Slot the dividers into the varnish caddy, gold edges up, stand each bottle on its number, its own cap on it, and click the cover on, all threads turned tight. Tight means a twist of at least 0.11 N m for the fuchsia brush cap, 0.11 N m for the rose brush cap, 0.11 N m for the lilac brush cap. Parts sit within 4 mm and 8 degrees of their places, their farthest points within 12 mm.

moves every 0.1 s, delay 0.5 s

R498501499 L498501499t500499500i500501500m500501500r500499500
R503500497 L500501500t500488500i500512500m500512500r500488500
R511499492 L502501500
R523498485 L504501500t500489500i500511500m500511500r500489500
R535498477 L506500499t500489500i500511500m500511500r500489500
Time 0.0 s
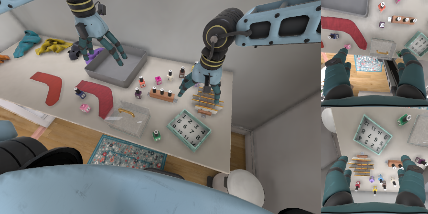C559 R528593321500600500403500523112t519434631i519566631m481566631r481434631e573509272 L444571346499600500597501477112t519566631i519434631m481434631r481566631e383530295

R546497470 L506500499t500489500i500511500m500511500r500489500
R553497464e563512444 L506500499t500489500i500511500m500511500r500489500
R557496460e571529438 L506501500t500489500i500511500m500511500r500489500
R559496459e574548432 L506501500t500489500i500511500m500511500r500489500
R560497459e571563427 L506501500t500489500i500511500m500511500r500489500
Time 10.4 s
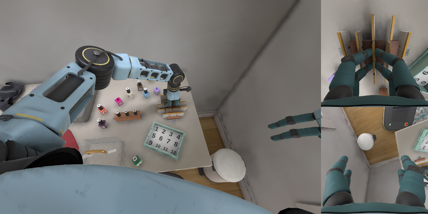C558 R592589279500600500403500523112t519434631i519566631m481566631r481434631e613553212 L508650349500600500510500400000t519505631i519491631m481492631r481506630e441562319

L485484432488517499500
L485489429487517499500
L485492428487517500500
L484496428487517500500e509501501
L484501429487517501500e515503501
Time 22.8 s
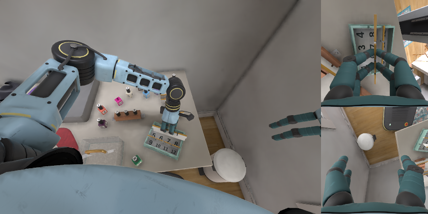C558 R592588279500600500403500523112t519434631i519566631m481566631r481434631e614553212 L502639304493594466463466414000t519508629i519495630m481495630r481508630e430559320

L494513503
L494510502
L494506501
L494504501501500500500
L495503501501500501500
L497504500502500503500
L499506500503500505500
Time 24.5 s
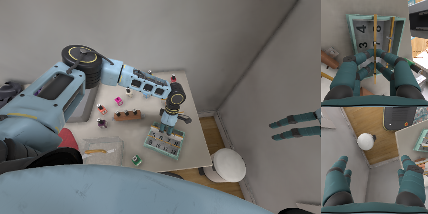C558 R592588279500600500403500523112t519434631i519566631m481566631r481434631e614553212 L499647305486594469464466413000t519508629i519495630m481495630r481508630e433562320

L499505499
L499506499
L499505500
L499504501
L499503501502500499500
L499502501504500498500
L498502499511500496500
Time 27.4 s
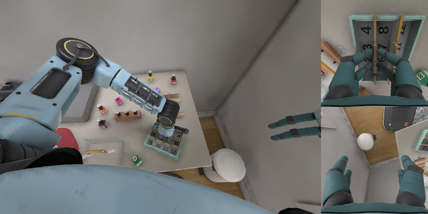C558 R592589279500600500403500523112t519434631i519566631m481566631r481434631e614553212 L499652304499600500462500408011t519515630i519487631m481487631r481514631e432558321

L498488501
L499478506500498500500
L501470515500494500500
L505469530500490500500e512483501
L509473545500487500500
L512479557500485500500
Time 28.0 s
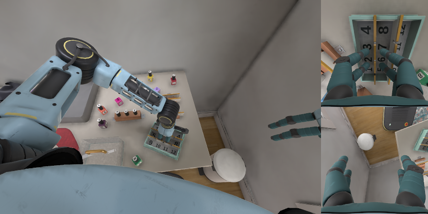C558 R592589279500600500403500523112t519434631i519566631m481566631r481434631e614553212 L499651304499600500462500408021t519519631i519481631m481481631r481519631e431558321

L513485563500484500500
L513490566500484500500
L514493567500484499500e536505498
L514496567501484499500
L514499567501484499500
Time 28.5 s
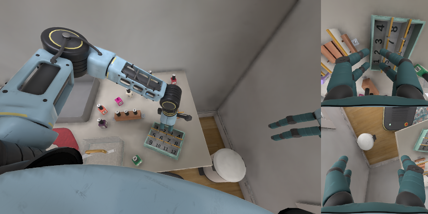C558 R592588279500600500403500523112t519434631i519566631m481566631r481434631e614553212 L502640314499600500472500404021t519519631i519481631m481481631r481519631e429552321

L512507561501485499500
L509516551501486500500
L506523536502489500500
L502524520
L499520508
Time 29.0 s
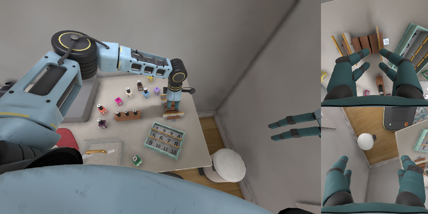C558 R592589279500600500403500523112t519434631i519566631m481566631r481434631e614553212 L508637340499600499494499400021t519519631i519481631m481481631r481519631e434553321

hold
hold
hold
hold
hold
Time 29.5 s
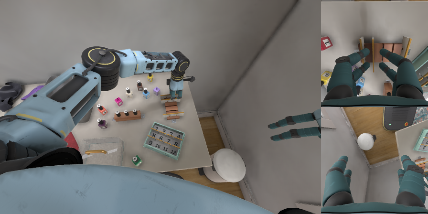C559 R592589279500600500403500523112t519434631i519566631m481566631r481434631e613553212 L512643357499600499510499400021t519519631i519481631m481481631r481519631e447562318

hold
hold
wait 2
L498500498
hold
hold
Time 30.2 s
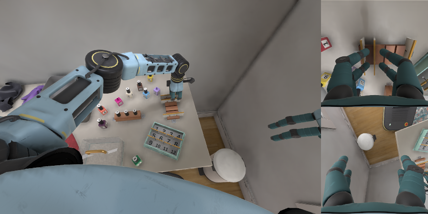C558 R592589279500600500403500523112t519434631i519566631m481566631r481434631e613553212 L512645358499600500510500401021t519519631i519481631m481481631r481519631e448564318

L497511497t500496500i500504500m500505500r500496500
L496521497
L496523497t500496500m500505500
L497517498t500496500i500504500m500505500r500496500
L497510498t500496500i500504500m500505500
Lt500496500i500504500m500505500r500496500
Lt500496500i500504500m500505500r500496500
Lt500496500i500504500m500505500
Lt500496500i500504500m500505500r500496500
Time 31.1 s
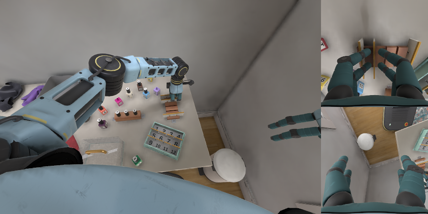C558 R592589279500600500403500523112t519434631i519566631m481566631r481434631e613553212 L512649358499600500510500401014t519515631i519485631m481485631r481515631e450567316

Lt500501500i500504500m500500499r500496500
L497499498t500499500i500501500m500503499r500499500
L497496498t500488494i500517491m500520489r500483491
L497487498t500476486i500532478m500535476r500469478
L497477497500498499500t500471479i500540466m500541464r500460466e510484502
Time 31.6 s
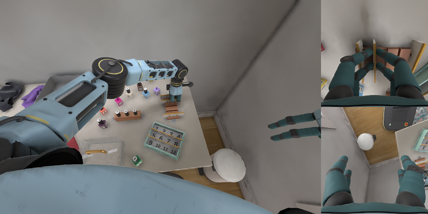C558 R592589279500600500403500523112t519434631i519566631m481566631r481434631e613553212 L512652358499600500510500401003t519509631i519490631m481491631r481510631e450568316

L496464488500491499500t500472480i500539467m500540465r500461467
L493457475500481500500t500473481r500462468
L487459455500471500500t500473482
L482467437499464500500
Re497511490 L478476424499459500500e478469503
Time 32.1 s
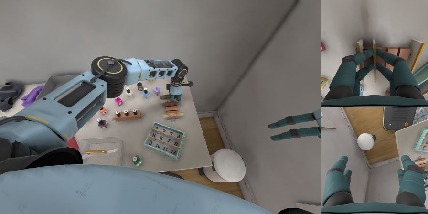C558 R592589279500600500403500523112t519434631i519566631m481566631r481434631e613553212 L512651358499600500510500401000t519507630i519493630m481494631r481508630e450567316

L477483417499457500500e486474501
L476489414499456501500e493476499
Re497510491 L477494417498458501500
L481499436498467501500
L486502459498478500500
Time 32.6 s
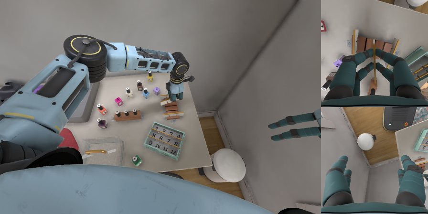C558 R592589279500600500403500523112t519434631i519566631m481566631r481434631e613553212 L510636347500600501536501407000t519506630i519493630m481494630r481508630e437554320

L491505477499486500500
L493507485499491500500
L495507488500493501500e521507501
L495507489500493501500e517512502
L496506488499494500500e514522502
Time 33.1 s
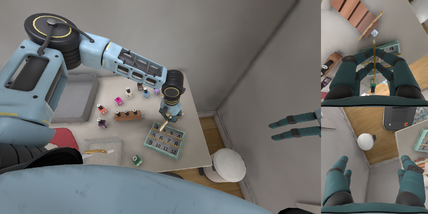C558 R592588279500600500403500523112t519434631i519566631m481566631r481434631e614553212 L502631315500600501580500440000t519506630i519493630m481494630r481508630e427544321

L503506480499498499500e507558499
L503506482499498498500e498602486
L495509493500493500500e493618472
L488516502501490501500e498593470
L487519505501490502500e507556478
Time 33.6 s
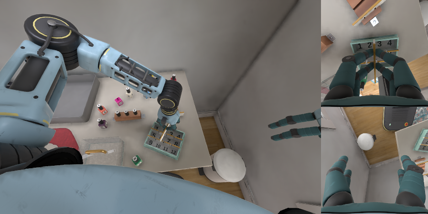C558 R592589279500600500403500523112t519434631i519566631m481566631r481434631e614553212 L500633308500600500588500452000t519506630i519493630m481494630r481508630e427546321

L491515502
hold
hold
hold
hold
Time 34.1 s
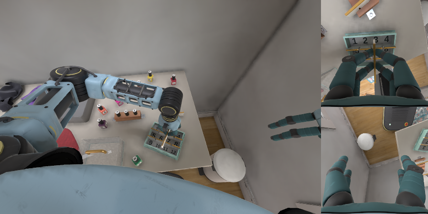C558 R592589279500600500403500523112t519434631i519566631m481566631r481434631e614553212 L501635303501600499591499458000t519506630i519493630m481494630r481507630e419577315

L498501500
Lt500474483
hold
hold
hold
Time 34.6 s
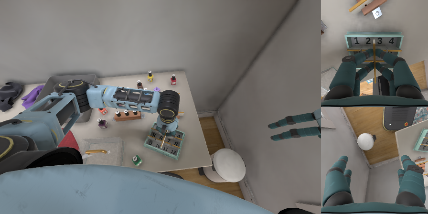C558 R592589279500600500403500523112t519434631i519566631m481566631r481434631e613553212 L499639303499600500593500463000t519506630i519493630m481494630r481507630e418584311

hold
L498502501
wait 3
L497505500500502499500
L497508501500503499500
L497510501500503499500
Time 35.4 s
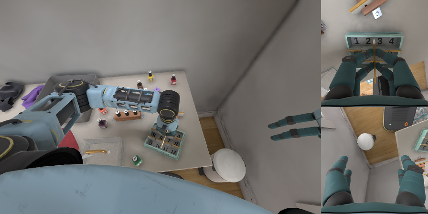C558 R592589279500600500403500523112t519434631i519566631m481566631r481434631e614553212 L499639304499600500593500463000t519506630i519493630m481494630r481507630e418584311

L497510501
L498510500
L498511500
L498511499
L498511500
L498511500
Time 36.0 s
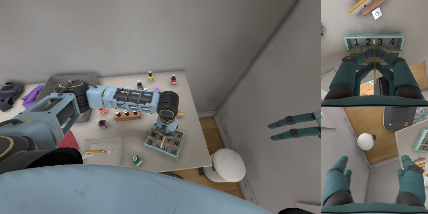C558 R592589279500600500403500523112t519434631i519566631m481566631r481434631e614553212 L499641304500600500592500461000t519506630i519493630m481494630r481507630e418584311

L498512500
L498512500
L498513501
L498509501
hold
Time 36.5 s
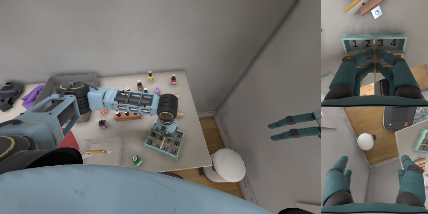C558 R592589279500600500403500523112t519434631i519566631m481566631r481434631e614553212 L499644304500600500592500460000t519506630i519493630m481494630r481508630e417585310

hold
hold
hold
L498504500501500500500
L498507500
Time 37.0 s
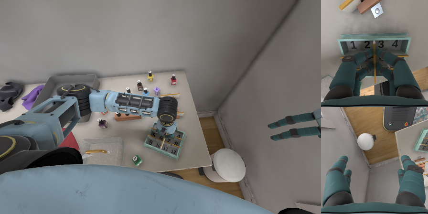C558 R592589279500600500403500523112t519434631i519566631m481566631r481434631e614553212 L499648304500600499592500460000t519506630i519493630m481494630r481507630e418587310

L499509500i500539466m500539466r500461467
L499509500501500500500
L499509500
L498508500
hold
hold
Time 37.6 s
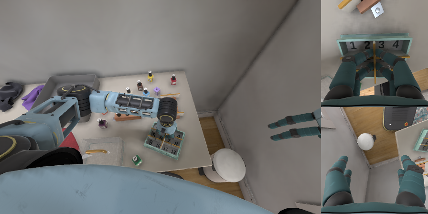C558 R592589279500600500403500523112t519434631i519566631m481566631r481434631e614553212 L499649304500600500592500460000t519506630i519493630m481494630r481507630e418587309

hold
hold
hold
Lt500486493i500523486m500523486r500477486
L498503500t500499500i500499500m500499500r500499500
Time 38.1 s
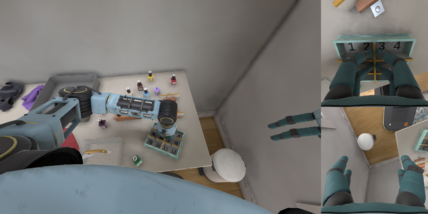C558 R592589279500600500403500523112t519434631i519566631m481566631r481434631e614553212 L499652304500600500592500460000t519506630i519493630m481494630r481507630e418588309

Lt500502500i500498500m500498500r500502500
Lt500504500i500496500m500496500r500504500
Lt500509500i500492500m500490500r500509500
Lt500511500i500490500m500488500r500511500
Lt500507501i500493501m500492500r500507501
Lr500503501
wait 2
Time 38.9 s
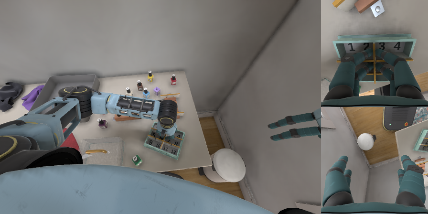C558 R592589279500600500403500523112t519434631i519566631m481566631r481434631e614553212 L499652304500600501592500460003t519509630i519490630m481491631r481510630e418588309

L498496500
L498487500500501500500
L500477503500507500500e521490510
L503470509500516500500
L509469519500526500500
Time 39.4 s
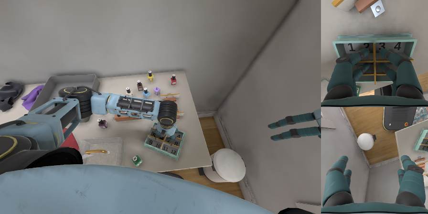C558 R592589279500600500403500523112t519434631i519566631m481566631r481434631e614553212 L499652304500600501592500460021t519518631i519481631m481481631r481519631e418588309

L514472530500533500500
L519478539500538500500
L522484544500540500500
L524490546500540500500
L524496547500541500500
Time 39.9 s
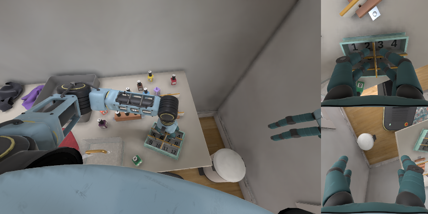C558 R592589279500600500403500523112t519434631i519566631m481566631r481434631e614553212 L500645306500600501587500451021t519518631i519481631m481481631r481519631e418585311

L522504543500539499500
L517514536500536499500e545492501
L511520525500528499500
L505523514501519499500
L501519506
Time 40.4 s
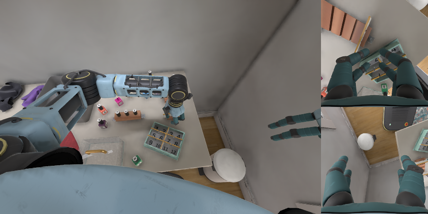C558 R592589279500600500403500523112t519434631i519566631m481566631r481434631e614553212 L508637321499600500551500414021t519518631i519481631m481481631r481519631e426578315

hold
L498506500
hold
hold
L498501499500500500500
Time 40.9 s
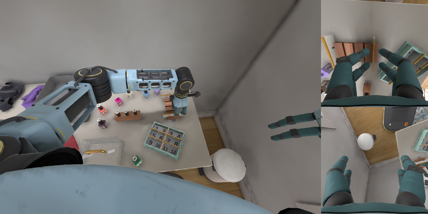C558 R592589279500600500403500523112t519434631i519566631m481566631r481434631e613553212 L514643333500600499513499401021t519518631i519481631m481481631r481519631e436576316

L498501499
hold
hold
hold
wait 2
L498500499
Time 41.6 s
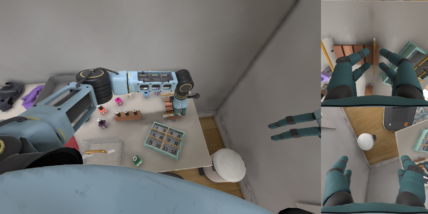C558 R592589279500600500403500523112t519434631i519566631m481566631r481434631e614553212 L515645333500600500511500401021t519518631i519481631m481481631r481519631e436577316

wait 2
L497512499t500495500i500505500m500504500r500495500
L497522499
L498523499t500495500i500506500m500504500r500495500
L498518499t500495500i500506500m500504500r500495500
Lt500495500i500506500m500504500r500495500
Lt500495500i500506500m500504500r500495500
Lt500495500i500506500m500504500r500495500
Lt500499500i500501500m500504500r500495500
Lm500504500r500495500
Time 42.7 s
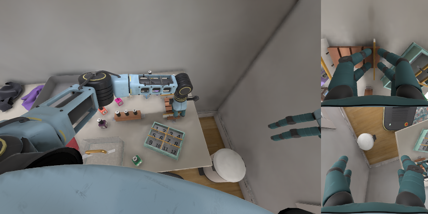C558 R592589279500600500403500523112t519434631i519566631m481566631r481434631e614553212 L515650334500600500511500401010t519513631i519486631m481485631r481514631e437579315

Lt500498499i500504498m500501500r500499499
L498500499t500486493i500521489m500517491r500482490
L498498499t500476486i500536476m500532479r500467477
L498489499t500470479i500543463m500540466r500459464
L497478499500499500500i500542464m500539468r500461466
L494467495500492500500r500461466
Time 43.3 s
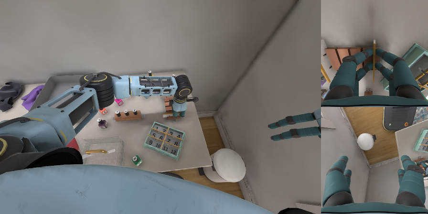C558 R592589279500600500403500523112t519434631i519566631m481566631r481434631e614553212 L515652333500600500511500401002t519509631i519490632m481490631r481508632e438580314

L489460490500482500500t500472481e503484506
L480462481500472500500
L470467472500464500500
L463475464499459500500
L458481459499457500500
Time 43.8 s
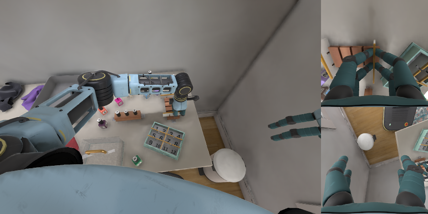C558 R592589279500600500403500523112t519434631i519566631m481566631r481434631e613553212 L514647333500600500512500401000t519506630i519493631m481492630r481505630e437579315

L456489457499456501500
L456496457499456501500e479507494
L461507463499459501500
L469516470499464500500
L479522480499474500500
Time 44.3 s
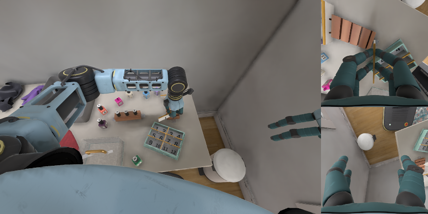C558 R592589279500600500403500523112t519434631i519566631m481566631r481434631e613553212 L506634324501600501551500414000t519506630i519493631m481492630r481505630e426575316

L488523489499484500500
L494517495499492501500
hold
hold
hold
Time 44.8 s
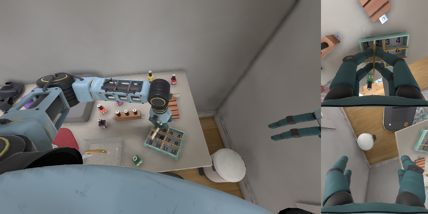C558 R592589279500600500403500523112t519434631i519566631m481566631r481434631e614553212 L492634310500600501588500453000t519506630i519493631m481492630r481505630e410578312

hold
hold
hold
hold
hold
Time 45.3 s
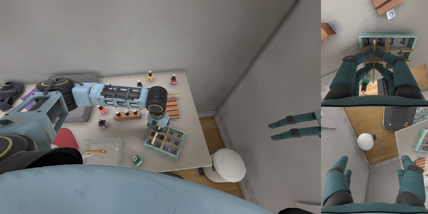C558 R592589279500600500403500523112t519434631i519566631m481566631r481434631e614553212 L490639308500600500593500463000t519506630i519493631m481492630r481505630e408580310

L498502501m500539467
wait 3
L498505500501499500500
L498508500
L498510500
L498510500500499500500
L498510500
L498510500
L498511499
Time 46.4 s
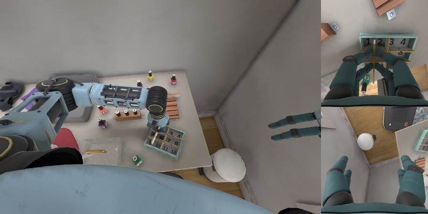C558 R592589279500600500403500523112t519434631i519566631m481566631r481434631e614553212 L490639308499600500593500463000t519506630i519493631m481492630r481505630e409581310

L498511499
L498512499
L498512500t500473482
L498512500
L498511500
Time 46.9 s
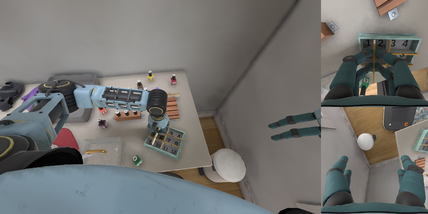C558 R592589279500600500403500523112t519434631i519566631m481566631r481434631e614553212 L490643308499600500593501464000t519506630i519493631m481492630r481505630e409582309

L498508500
hold
hold
hold
hold
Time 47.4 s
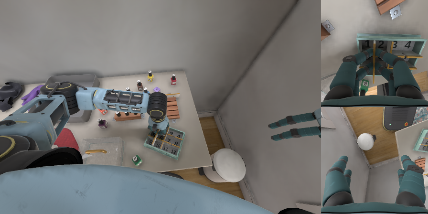C558 R592589279500600500403500523112t519434631i519566631m481566631r481434631e614553212 L490647308499600500593501464000t519506630i519493631m481492630r481505630e409584309

L498505500501500500500
L499507499502500501500
L499509499
L499509500
L498509500
L498508500
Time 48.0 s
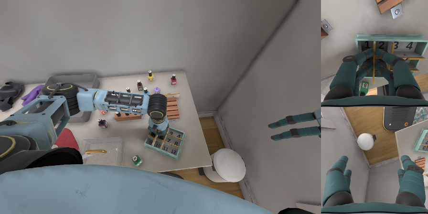C558 R592589279500600500403500523112t519434631i519566631m481566631r481434631e614553212 L490648308499600500593501464000t519506630i519493631m481492630r481505630e409584309

L498506500
hold
hold
hold
hold
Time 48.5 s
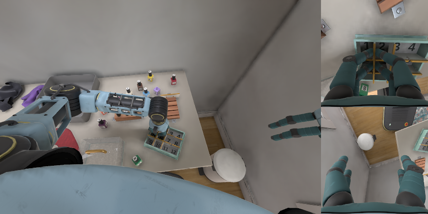C558 R592589279500600500403500523112t519434631i519566631m481566631r481434631e614553212 L490651308498600502593502464000t519506630i519493631m481492630r481505630e410585308

Lt500485492i500525485m500523486r500477486
Lt500501500i500501500m500501500r500500501
Lt500502500i500498500m500498500r500502500
Lt500504500i500496500m500496500r500504500
L498503500t500509500i500490499m500490500r500511499
Lt500511500i500489499m500489500r500512499
Lt500508500i500492499m500493500r500509500
Li500497500m500498500
Lt500500501r500501501
hold
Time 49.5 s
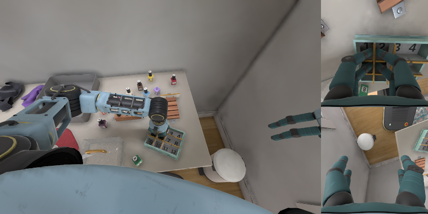C558 R592589279500600500403500523112t519434631i519566631m481566631r481434631e614553212 L490652308498600502593502464004t519510630i519489631m481489630r481509631e410586308

L498496500500501500500e519498507
L498487500500503500500m500500501
L498479502500512500500
L499476506500526500500
L500477512499542500500
L502480519499554500500e521480516
